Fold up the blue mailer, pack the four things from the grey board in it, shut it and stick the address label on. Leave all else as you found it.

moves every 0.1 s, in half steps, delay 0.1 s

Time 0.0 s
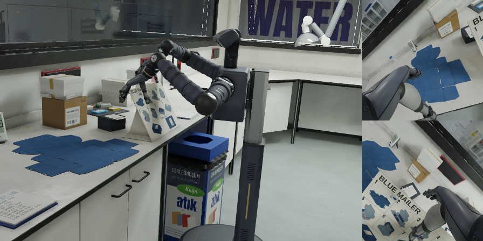C514 R458583818500600500402500520096t515488623i521606624m504606625r487607622l472604602e509551889 L453593712500600500598500480096t515512623i521394624m504394625r487393622l472396602e531582662

hold
B500500502
B500500507
B500500515
B500500522
L501500497 B500500529
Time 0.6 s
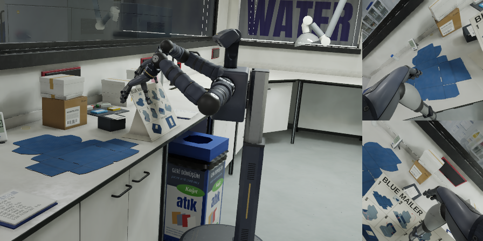C514 R458583815500600500402500517096t515488623i521606624m504606625r487607622l472604602e507551887 L456593709500600500599500483096t515512623i521394624m504394625r487393622l472396602e534582661

B500500535
R501500497 L501500497 B500500542
B500500548
B500500554
L502500499 B500500559
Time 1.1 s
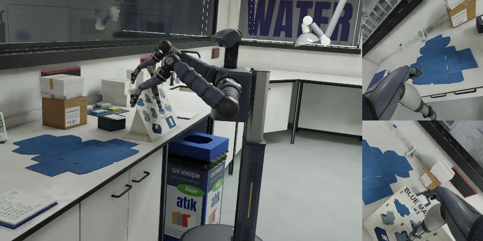C514 R456583795500600500400500502096t515488623i521606624m504606625r487607622l472604602e494551875 L470593690500600500600500498096t515512623i521394624m504394625r487393622l472396602e553584655

B500500564
B500500568
R499500498 L502500499 B500500572
B500500575
R502500499 B500500578
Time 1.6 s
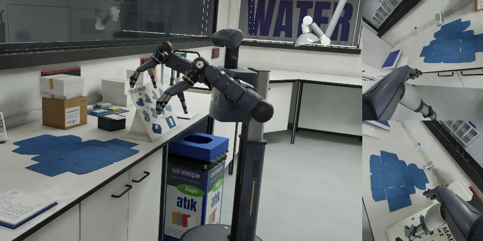C514 R458583766500600500402500479096t515488623i521606624m504606625r487607622l472604602e477551851 L497593667500600500598500521096t515512623i521394624m504394625r487393622l472396602e588584652

B500500581
B500500583
B500500583
B500500583
B500500583
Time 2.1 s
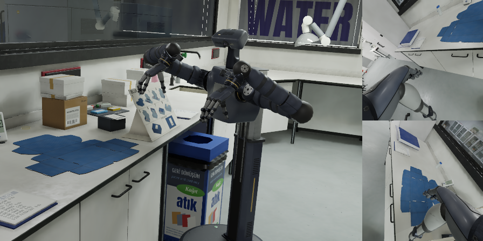C514 R475583726500600500415500448096t515488623i521606624m504606625r487607622l472604602e464551815 L544593645500600500585500552096t515512623i521394624m504394625r487393622l472396602e630585660

B500500583
B500500581
B500500579
B500500576
B500500573
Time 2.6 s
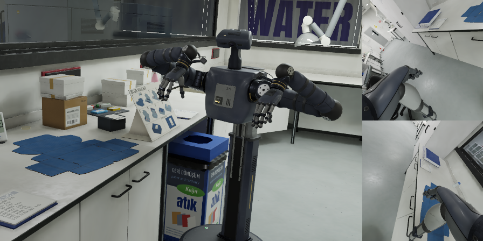C514 R501583696500600500435500424096t515488623i521606624m504606625r487607622l472604602e463551778 L591593640500600500565500576096t515512623i521394624m504394625r487393622l472396602e669585681

B500500569
B500500565
B500500560
B500500555
B500500549
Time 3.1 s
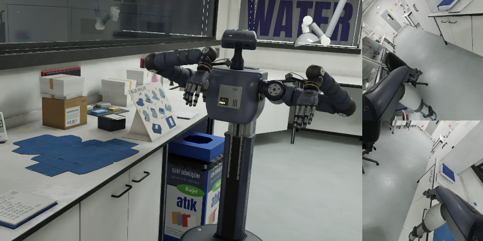C514 R527583678500600500456500410096t515488623i521606624m504606625r487607622l472604602e471551747 L629593647500600500544500590096t515512623i521394624m504394625r487393622l472396602e694585707

B500500542
R496498501 L496500501 B500500536
B500500530
L498498501 B500500523
B500500515
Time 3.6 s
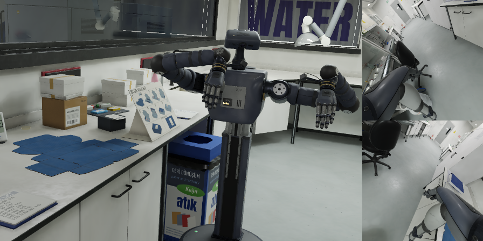C514 R544583672500600500469500405096t515488623i521606624m504606625r487607622l472604602e479551731 L649593655500600500531500595096t515512623i521394624m504394625r487393622l472396602e707584726

R498500501 L497500499 B500500508
B501500503
B505500500
B511500499
B517500499
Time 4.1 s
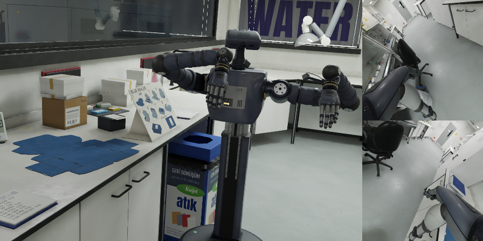C514 R546583670500600500471500404096t515488623i521606624m504606625r487607622l472604602e481551727 L652593656500600500529500596096t515512623i521394624m504394625r487393622l472396602e709583729

R498504494 B523500500
B529500500
B535500500
B540500499
B544500499
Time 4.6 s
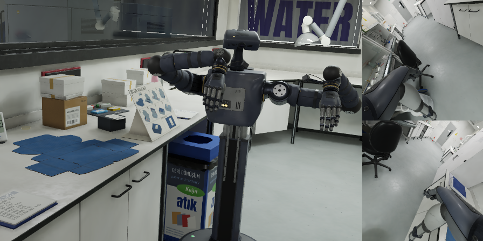C514 R542583655500600500471500404096t515488623i521606624m504606625r487607622l472604602e477551714 L647593641500600500529500596096t515512623i521394624m504394625r487393622l472396602e705583716

B549500500
B554500500
B558500500
B561500500
B565500500
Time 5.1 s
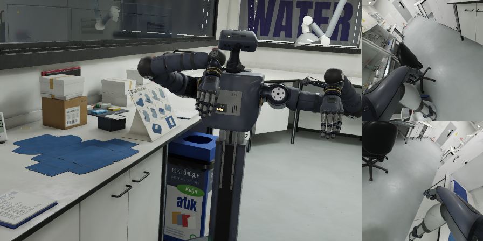C514 R533583627500600500471500404096t515488623i521606624m504606625r487607622l472604602e469551687 L639593613500600500529500596096t515512623i521394624m504394625r487393622l472396602e696583689

B567500499
B569500499
B571500500
B572500500
B573500500
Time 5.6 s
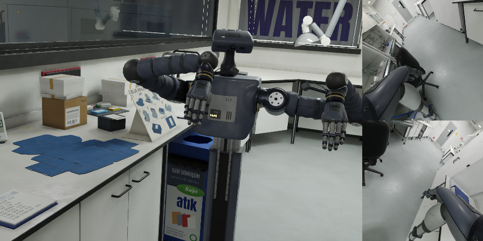C514 R522583591500600500471500404096t515488623i521606624m504606625r487607622l472604602e458551652 L627593576500600500529500596096t515512623i521394624m504394625r487393622l472396602e686583653

B573500500
B573500500
B571500499
B570500499
B568500500
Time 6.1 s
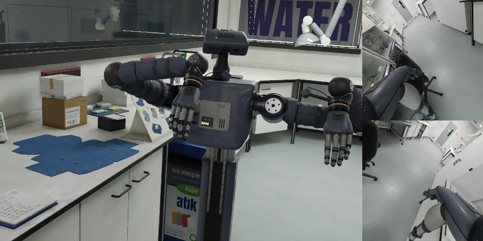C514 R510583553500600500471500404096t515488623i521606624m504606625r487607622l472604602e446551613 L616593538500600500529500596096t515512623i521394624m504394625r487393622l472396602e674583615

B566500500
B563500500
B560500500
B556500500
B551500499
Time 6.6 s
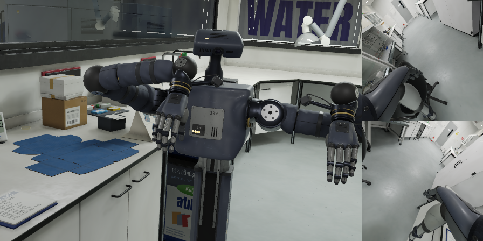C514 R500583519500600500471500404096t515488623i521606624m504606625r487607622l472604602e436551579 L605593504500600500529500596096t515512623i521394624m504394625r487393622l472396602e664583581

B547500499
B542500500
B537500500
B531500500
B526500500
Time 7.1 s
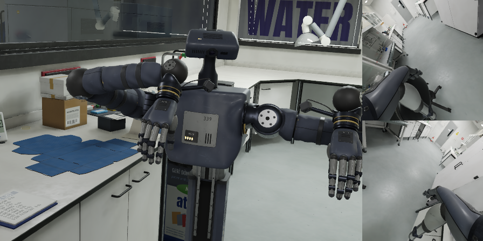C514 R493583497500600500471500404096t515488623i521606624m504606625r487607622l472604602e429551556 L598593482500600500529500596096t515512623i521394624m504394625r487393622l472396602e656583557

B520500500
B514500500
B508500500
B503500499
B500500495
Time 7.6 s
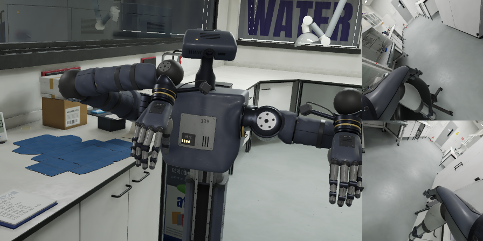C514 R491583489500600500471500404096t515488623i521606624m504606625r487607622l472604602e426551546 L596593474500600500529500596096t515512623i521394624m504394625r487393622l472396602e653583547

B499500489
B500500482
B500500476
R496500499 L495500497 B500500470
B500500464
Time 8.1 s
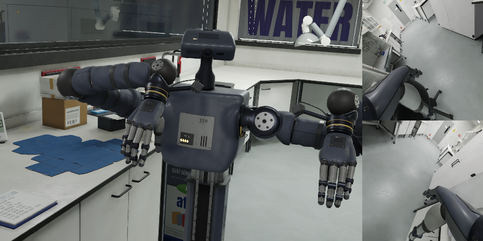C514 R483583492500600500465500406096t515488623i521606624m504606625r487607622l472604602e423551551 L587593470500600500535500594096t515512623i521394624m504394625r487393622l472396602e650583541

B500500458
B500500453
R498500501 B500500448
L497500499 B500500443
B500500438
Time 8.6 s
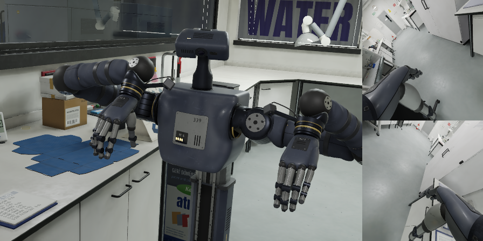C514 R465583500500600500451500413096t515488623i521606624m504606625r487607622l472604602e414551570 L565593463500600500549500587096t515512623i521394624m504394625r487393622l472396602e637581522

B500500433
R499500503 B500500430
B500500427
L498500501 B500500424
B500500421
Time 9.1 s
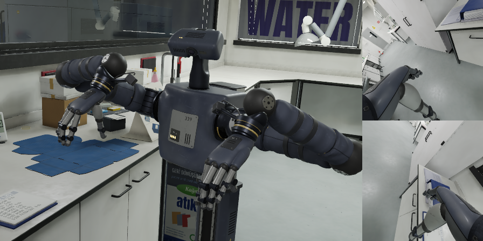C514 R436583522500600500428500430096t515488623i521606624m504606625r487607622l472604602e407551600 L521593458500600500572500570096t515512623i521394624m504394625r487393622l472396602e611580498

B500500419
B500500417
B500500416
B500500416
B500500416
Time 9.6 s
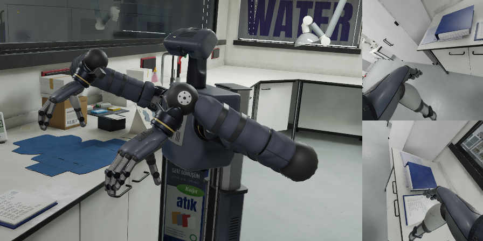C514 R413583555500600500410500456096t515488623i521606624m504606625r487607622l472604602e410551638 L474593468500600500590500544096t515512623i521394624m504394625r487393622l472396602e573578478

B500500416
B500500417
B500500418
B500500420
B500500423
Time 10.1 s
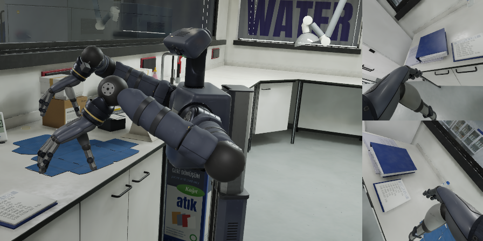C514 R402583590500600500401500483096t515488623i521606624m504606625r487607622l472604602e424551674 L436593489500600500599500517096t515512623i521394624m504394625r487393622l472396602e529578470

B500500426
B500500429
B500500433
B500500437
L502500499 B500500441
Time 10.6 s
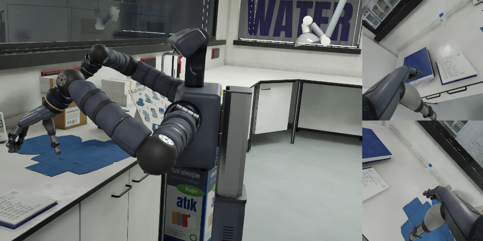C514 R401583626500600500401500511096t515488623i521606624m504606625r487607622l472604602e446551700 L406593519500600500599500489096t515512623i521394624m504394625r487393622l472396602e490578476

B500500446
B500500452
B500500457
B500500462
R499500498 B500500468
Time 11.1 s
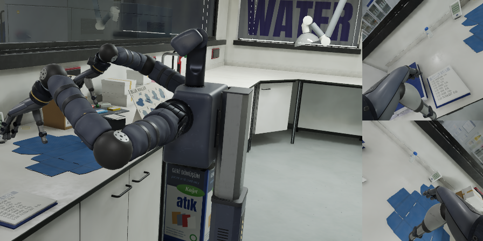C514 R408583652500600500405500532096t515488623i521606624m504606625r487607622l472604602e465551715 L389593547500600500595500468096t515512623i521394624m504394625r487393622l472396602e463580486

R499500498 L501500497 B500500475
B500500481
B500500487
R499500498 L501498497 B500500494
hold
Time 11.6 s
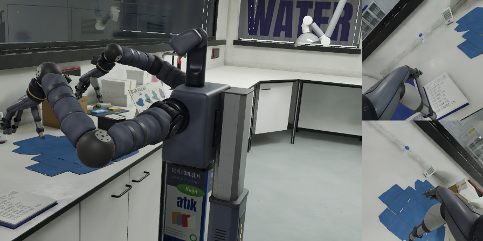C514 R411583661500600500408500539096t515488623i521606624m504606625r487607622l472604602e474551720 L385593558500600500592500461096t515512623i521394624m504394625r487393622l472396602e452582493

hold
hold
hold
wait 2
Li499500500m500508500r500503501
Li497500500m500530494r500525500l501510505
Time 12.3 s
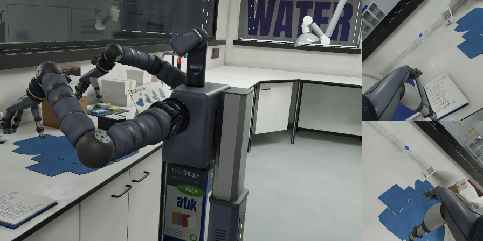C514 R411583661500600500408500539096t515488623i521606624m504606625r487607622l472604602e475551720 L385593558500600500592500461096t515512623i521394624m504394625r487393622l472396602e451583493

Li495500500m501553474r501555484l504540505
Li495500500m502550454r502558458l507562483
Lm502528458r502536447l506550456
Lm501508476l503522457
Ll500502478
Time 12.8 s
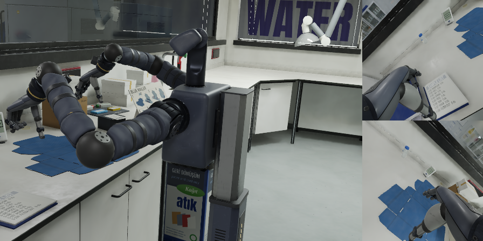C514 R411583661500600500408500539096t515488623i521606624m504606625r487607622l472604602e475551720 L385593558500600500592500461073t515512623i516395624m505453589r489456592l478452597e451582493

Lr500500496l501500494
Ll501500498
Ll501500498
Ri499500500m500491500r500498500 Ll500500498
Ri497500500m500470494r500475500l501490505 Ll500500498
Ri495500500m501448474r501445484l504460505
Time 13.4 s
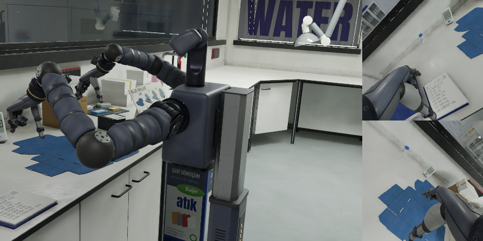C514 R411583661500600500408500539096t515488623i520606624m504600625r487604622l472604602e475551720 L385593558500600500592500461072t515512623i515395624m506456575r490460566l479462561e451582493

Ri495500500m502450454r502442458l507438483
Rm502472458r502464447l506450456 Ll500499499
Rl503478457
Rl500498478
Rr501500496l501500494
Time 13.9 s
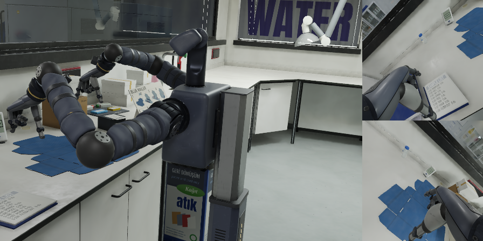C514 R411583661500600500408500539072t515488623i515605624m506544575r490540568l479538565e475551720 L385593558500600500592500461072t515512623i515395624m506456575r490460566l478461560e451582493

Rl501500498
Rr500500499l501500498
R501502497498500501500l500500498
R499504492494500500500l500500498
R500506485487500498500
R498510475479500498500e499510504
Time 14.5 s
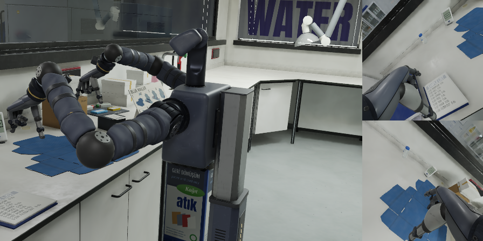C514 R411584660500600497408502540072t515488623i515605624m506544575r490540566l479538561e474552720 L385593558500600500592500461072t515512623i515395624m506456575r490460566l478461560e451582493

R500514468472502498500l500501499e502508506
R502514460467504496500e501514508
R504512453459504496500e498520507
R504510446452506494500e502522512
R506506441446508490500e502526514
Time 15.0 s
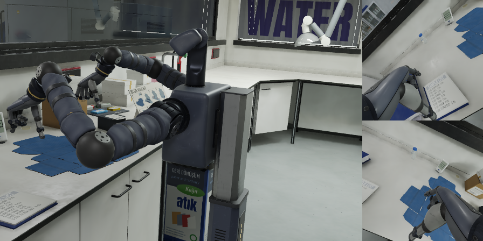C514 R411587647503594466410517539072t515488623i515605624m506544575r490540566l479539560e474556721 L385593558500600500592500461072t515512623i515395624m506456575r490460566l478461560e451583493

R507500437439510486500e499530511
R508490434431514482500e502532514
R508478434426518478500e502534512
R508466439422520472500e505536515
R506456446418522467500e505540515
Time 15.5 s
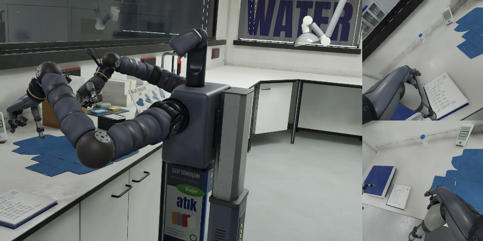C514 R413584630507561421419549531072t515488623i515605624m506544575r490540566l479539560e474563725 L385593558500600500592500461072t515512623i515395624m506456575r490460566l478461560e451582493

R501444458414524460500e507544517
R493434473408526456500e509544516
R484428490406528448500e509548514
R474424510402528443500e511550515
R464428532401528439500e513550515
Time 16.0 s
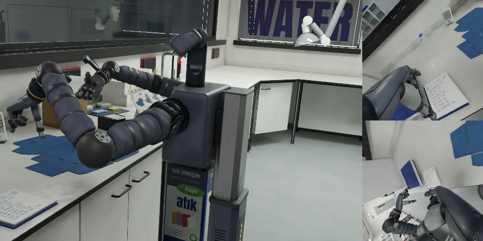C514 R411563619489474404454587482072t515488623i515605624m506544575r490540566l479539560e476575729 L385593558500600500592500461072t515512623i515395624m506456575r490460566l478461560e451582493

R455436556397526434500e518552515
R447448578395524433500
R439468597394524431500
R435492613392524432500
R435516626390524432500
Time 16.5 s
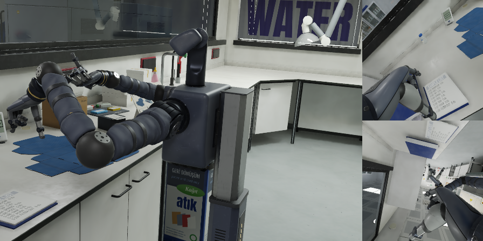C514 R394547641436430468489550414072t515488623i515605624m506544575r490540566l479539560e481587732 L385593558500600500592500461072t515512623i515395624m506456575r490460566l478461560e451583493

R442540634389524435500e523550507
R449566638388528437500e526544509
R460588639389530443500e528544508
R470590648394538450500e525538507
R479578664400548456500e521528506
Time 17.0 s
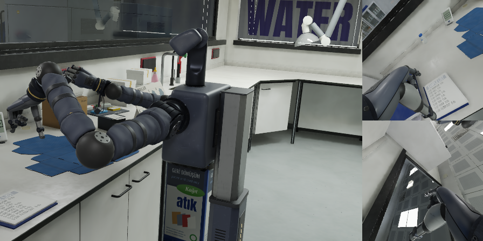C514 R379566681409486539469460414072t515488623i515605624m506544575r490540566l479539560e488600735 L385593558500600500592500461072t515512623i515395624m506456575r490460566l478461560e451583493

R494576666407552458500e518520505
R513586653411552459500e519516507
R529596631418552461500e519514507
R545600607423550462500
R553596586432544459500
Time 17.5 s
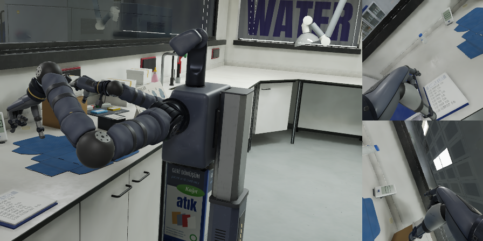C514 R383592722443560556423437489072t515488623i515605624m506544575r490540566l479539560e494606737 L385593558500600500592500461072t515512623i515395624m506456575r490460566l478461560e451582493

R551584568448534456500e509508501
R547570550460522454500e502506499
R547560535463512457500e501508497
R547550523466508460500e502504499
R546542513468504464500e502502499
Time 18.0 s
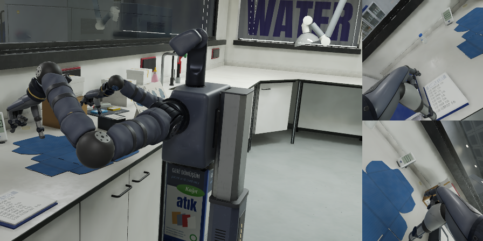C514 R398614736486595529407477530072t515488623i515605624m506544575r490540566l479539560e497609737 L385593558500600500592500461072t515512623i515395624m506456575r490460566l478461560e451582493

R544532505471500469500e502504499
R540526500473498473500e502504499
R537520497476496476500e502502499
R530514495479496481500e502502499
R525510494482496485500e500502500
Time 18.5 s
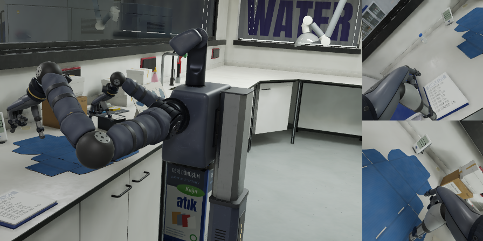C514 R411622735512599504405510531072t515488623i515605624m506544575r490540566l479539560e497610737 L385593558500600500592500461072t515512623i515395624m506456575r490460566l478461560e451583493

R520506496486496488500
R514502498491498492500
R508502499494498495500
hold
hold
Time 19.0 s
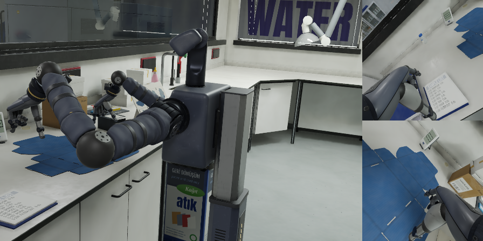C514 R415624734520598494406521526072t515488623i515605624m506544575r490540566l479539560e498610737 L385593558500600500592500461072t515512623i515395624m506456575r490460566l478461560e451582493

hold
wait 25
Le493512504
Le488522508
Le485526511
R501502504 L496516514500502500500e481528514
